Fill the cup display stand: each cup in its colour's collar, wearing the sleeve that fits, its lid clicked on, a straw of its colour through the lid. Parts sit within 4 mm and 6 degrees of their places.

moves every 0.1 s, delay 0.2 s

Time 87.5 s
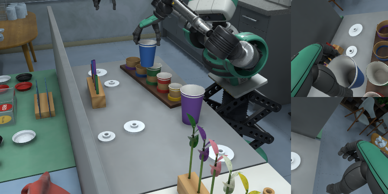C528 R452592676500600500400500503076t515501625i521592626m504592625r488592622l473593608e528595719 L506614600500600500594500466081t515501625i521405626m504405626r488409621l472408608e569587520

L492511552500505501500e477497538
L493518546501504501500e481501532
L494524536501503501500
L496528523501502500500
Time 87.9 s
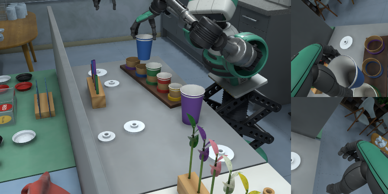C528 R452592676500600500400500503076t515501625i521592626m504592625r488592622l473593608e528596719 L503616623500600499591499459081t515501625i521405626m504405626r488409621l472408608e558584536

L498528512
L499521504
L500511501500501501500
hold
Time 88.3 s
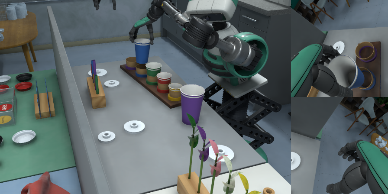C528 R452592676500600500400500503076t515501625i521592626m504592625r488592622l473593608e528595719 L501626634500600500590500456081t515501625i521405626m504405626r488409621l472408608e553587544

L501499500500500500500
Lt501497500i499502500
L501501501501500499500
L503503503502500499500
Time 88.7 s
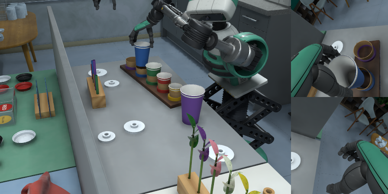C528 R452592676500600500400500503076t515501625i521592626m504592625r488592622l473593608e528595719 L501629634500600500589500455081t515501625i521405626m504405626r488409621l472408608e552588543

L504509504502500499500
L503517503501500499500e498504500
L501524501e498505499
L500526500
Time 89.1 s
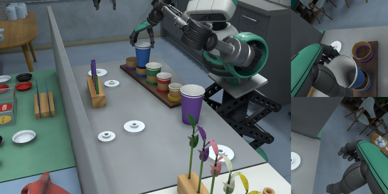C528 R452592676500600500400500503076t515501625i521592626m504592625r488592622l473593608e528595719 L502631635501600502590500456081t516501625i520405625m504405626r488409621l472408608e552589543

L499522498501500499500
L498517497503500498500
L498511496504500498500
hold
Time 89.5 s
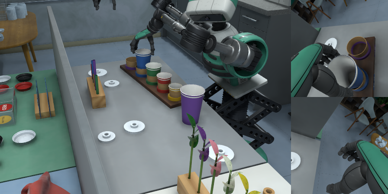C528 R452592676500600500400500503076t515501625i521592626m504592625r488592622l473593608e528596719 L502641636502600502589499455081t516501625i520405625m504405626r488409621l472408608e551592542

hold
Lt499497500i501503500r500501500
hold
L499500500t499499500i500501500
